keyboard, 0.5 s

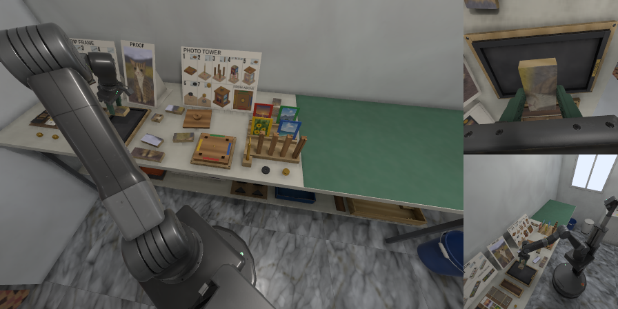R -551 522 657, -34 94 5, -16 0 -99, 48. Camera 647, 0 81 59, 100 0 0

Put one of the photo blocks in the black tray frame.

> a38 f37 s3 x8
